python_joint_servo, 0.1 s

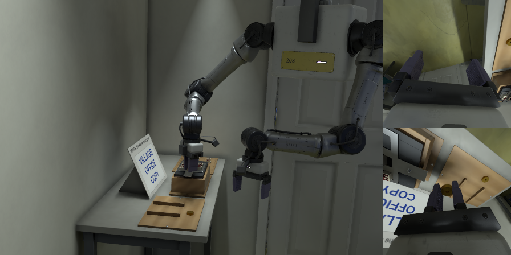R joints 6 48 -38 105 41 -79 -121, 357 -327 131, 0 0 -100, 37 93 0, 22. L joints 21 -1 -42 80 14 -96 41, 449 -2 139, 0 0 -100, 0 -100 0, 94. Torso joints 596. Base. Camera 1644 666 612, -78 -60 -19, -62 79 3
right.servo_j([0.103, 0.840, -0.658, 1.840, 0.721, -1.387, -2.118])
right.gripper.move(0.022)
left.servo_j([0.375, -0.012, -0.730, 1.389, 0.240, -1.679, 0.723])
left.gripper.move(0.094)
torso.move(0.596)
base.move(0.000, 0.000, 0.000)

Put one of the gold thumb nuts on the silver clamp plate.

right.servo_j([0.057, 0.962, -0.700, 1.893, 0.761, -1.288, -2.417])
right.gripper.move(0.001)
left.servo_j([0.375, -0.013, -0.730, 1.388, 0.240, -1.678, 0.724])
